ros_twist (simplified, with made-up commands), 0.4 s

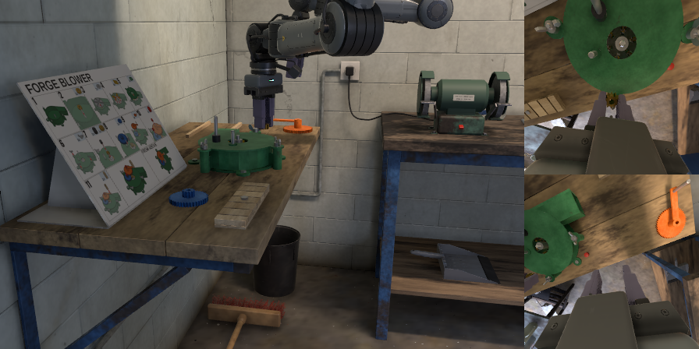R 261 -242 1071, 12 -1 -99, -8 -100 0, 40. L 270 17 970, 0 1 -100, -37 -93 0, 21. Base. Camera -130 1231 1217, 30 -91 -29, -95 -32 0

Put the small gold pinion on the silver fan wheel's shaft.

right_twist: {linear: {x: 0.000, y: 0.000, z: 0.000}, angular: {x: 0.00, y: 0.00, z: 0.00}}
right_gripper: {position: 0.040}
left_twist: {linear: {x: 0.162, y: -0.071, z: -0.044}, angular: {x: -0.01, y: 0.00, z: -0.27}}
left_gripper: {position: 0.000}
cmd_vel: {linear: {x: 0.000, y: 0.000}, angular: {z: 0.000}}
